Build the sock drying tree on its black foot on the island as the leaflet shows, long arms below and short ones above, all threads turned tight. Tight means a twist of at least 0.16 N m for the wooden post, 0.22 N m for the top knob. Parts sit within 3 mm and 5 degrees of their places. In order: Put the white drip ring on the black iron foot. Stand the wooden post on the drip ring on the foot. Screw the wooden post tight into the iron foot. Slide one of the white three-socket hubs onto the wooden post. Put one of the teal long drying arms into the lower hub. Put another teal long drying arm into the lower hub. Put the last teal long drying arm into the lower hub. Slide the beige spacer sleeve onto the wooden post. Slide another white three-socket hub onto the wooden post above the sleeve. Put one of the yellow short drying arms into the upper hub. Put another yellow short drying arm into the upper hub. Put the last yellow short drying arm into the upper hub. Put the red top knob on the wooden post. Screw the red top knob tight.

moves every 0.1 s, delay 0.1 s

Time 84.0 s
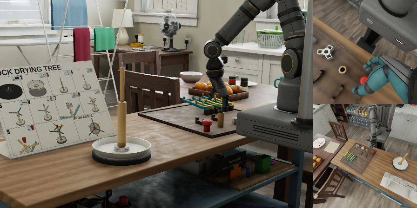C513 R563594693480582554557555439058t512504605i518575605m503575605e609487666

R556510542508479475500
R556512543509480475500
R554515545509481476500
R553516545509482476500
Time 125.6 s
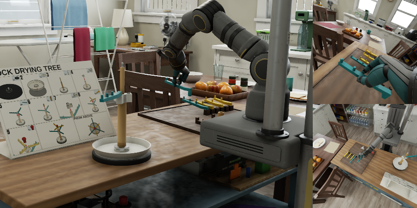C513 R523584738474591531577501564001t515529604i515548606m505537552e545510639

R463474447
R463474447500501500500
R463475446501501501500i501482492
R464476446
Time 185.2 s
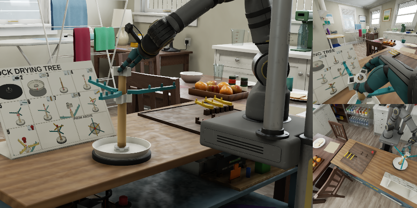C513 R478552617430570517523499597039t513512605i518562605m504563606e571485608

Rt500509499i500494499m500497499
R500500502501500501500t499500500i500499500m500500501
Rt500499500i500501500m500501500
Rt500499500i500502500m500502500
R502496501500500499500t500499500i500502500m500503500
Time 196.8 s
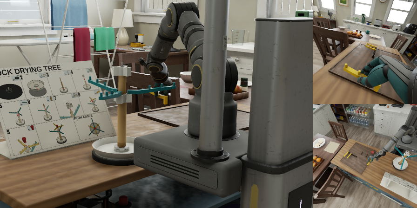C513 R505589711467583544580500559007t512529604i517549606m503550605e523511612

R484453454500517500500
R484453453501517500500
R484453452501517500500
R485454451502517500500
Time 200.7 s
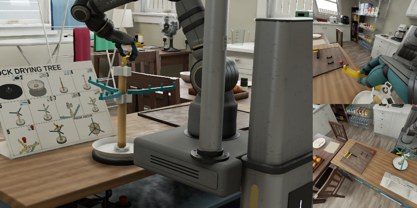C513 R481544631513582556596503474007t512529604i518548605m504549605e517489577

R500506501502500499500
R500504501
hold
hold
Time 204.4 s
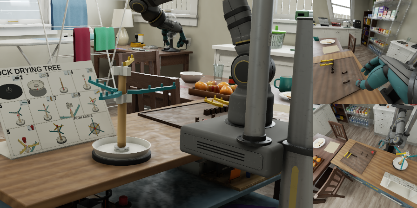C513 R521536680505581559599502489025t512520605i518558606m503558605e555487610

B500438500
B500443500
B501450500
B501457501
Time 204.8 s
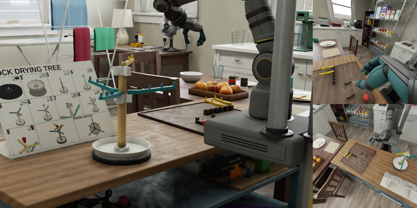C513 R539536699505581559599502489025t512520605i518558606m503558605e573487629

B500467501
B500477500
B500488500
hold
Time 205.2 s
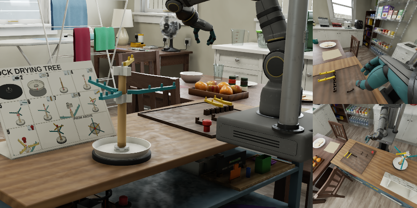C513 R548536709505581559599502489025t512520605i518558606m503558605e584487640

hold
hold
hold
hold
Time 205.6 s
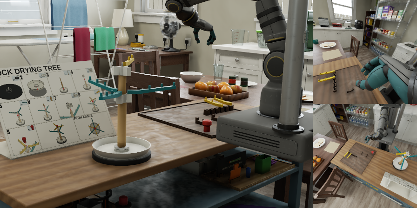C513 R548536708505581559599502489025t512520605i518558606m503558605e584487640

hold
R505508511499497500500
R510518523498494500500
R516529538497490500500
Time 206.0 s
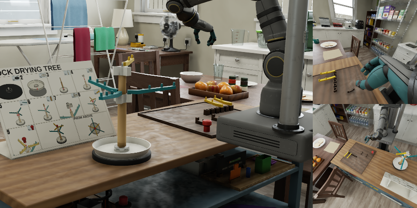C513 R549538711504581558600502491025t512520605i518558606m503558605e585487641

R520536547497488500500
R523540553498486500500
R525541555498486500500
R525542556499486500500
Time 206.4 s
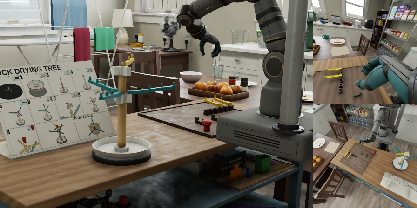C513 R556552728495583555600501506025t512520605i518558606m503558605e585488646

R524542557499487499500
R523543557499487499500
R522544557499487500500
R522545556500486500500
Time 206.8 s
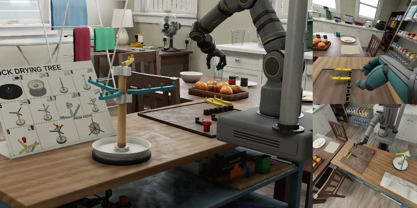C513 R564568749488585552597501523025t512520605i518558606m503558605e583494656

R522546556500485500500
R523547554501483500500
R524547553501481500500
R524547551501480500500
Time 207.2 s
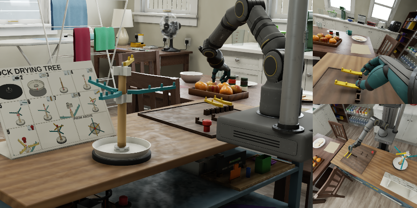C513 R572586770478585548591500541025t512520605i518558606m503558605e583505670

R524545548502480501500
R521539540502483501500
R517530531502486501500
R510517518502491501500
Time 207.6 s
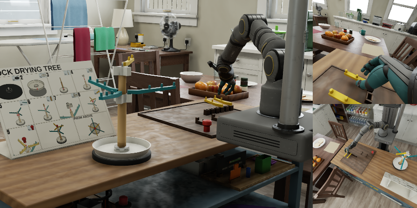C513 R580602786467585542579500561025t512520605i518558606m503558605e589520683

hold
R501500502501499500500
hold
hold
hold
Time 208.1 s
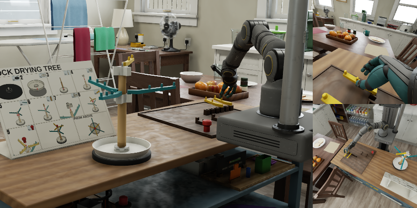C513 R582605789464584541576500566025t512520605i518558606m503558605e592526686

hold
hold
hold
R499499500
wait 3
R499503499t501504499i500497499m500499500
R498507499t501509498i500494498m500498499
R498511498t500503500i500498500m500499500
R499513499t500506499i499496500m500498500
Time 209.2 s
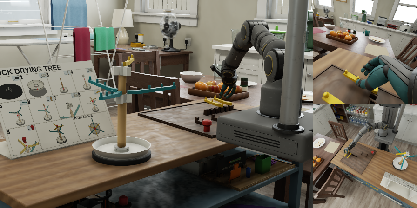C513 R581606789464584541576500565020t513524604i518555605m503557605e592526686

R500512499t501510497i499493498m500496499
R500510500t500497500i500502500m500499500
R500506500
Rt499491502
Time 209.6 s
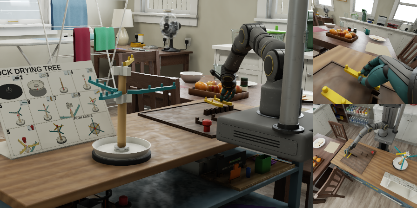C513 R581611789464584541576500566009t514530603i517550604m503554604e590529686

Rt499496501
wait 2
Rt500501500
Rt500504500i500498500m500498500
Rt500506500i500496500m500496500
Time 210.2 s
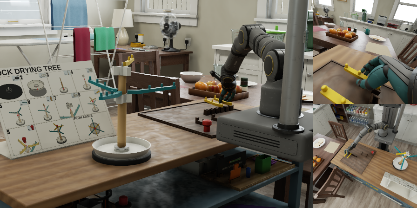C513 R581611789464584541576500566020t512523604i518556605m503555605e590530687

Rm500496500
Rt500504500i500496500m500496500
Rt500504500i500496500m500496500
Rt500503500i500496500m500501500
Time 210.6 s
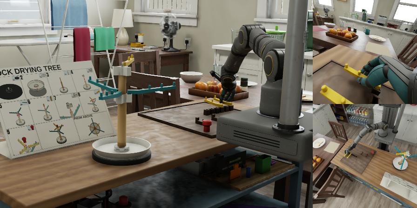C513 R581611789464584541576500565010t513528605i518551605m503551605e590530687

Rt500501500i500499500m500499500
Rt501507498i500497499m500497499
Rt501513495i499493497m500495498
Rt502517494i499490496m500494498
R500499500
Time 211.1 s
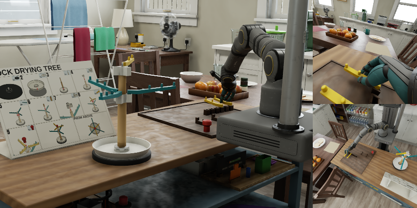C513 R581611789464584541576500566008t513530604i517550605m503550605e590530687

R500496500i500489496
R500492500m501494497
R500486500
R500482500
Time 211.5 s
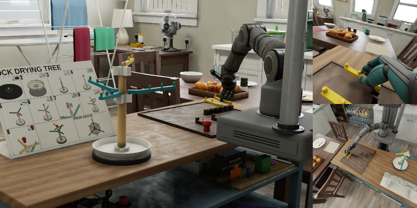C513 R581610789464584541576500565007t513530604i518549605m504550605e590529686

R500478499
R500474500
R500474500
R500478500
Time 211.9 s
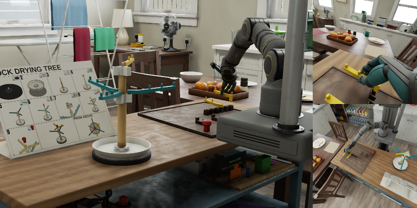C513 R581601789464584541576500565007t513530604i518549605m504550605e593524685

R500486500
R500493500
hold
hold
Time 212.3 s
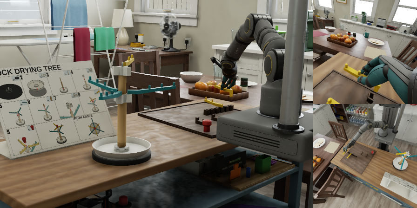C513 R581596789464584541576500565007t513530604i518549605m504550605e594520684

R489496495500497500500
R476492489501494500500e487488491
R461487481501491501500e481481486
R451484475502489501500e479478481
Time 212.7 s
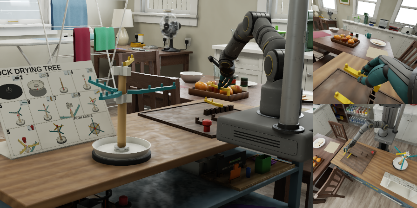C513 R575595786462584540572499569007t513530604i518549605m504550605e593518683

R445481469502487501500e479476478
R443480466502487501500e479476475
R444478464502487501500
R445478462502488501500
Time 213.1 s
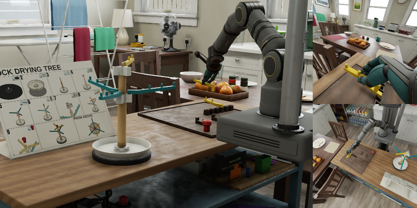C513 R555587774455582536560498580007t513530604i518549605m504550605e584509675

R446477460502489501500
R448477459502490501500
R449476458502490500500
R451475457502491500500
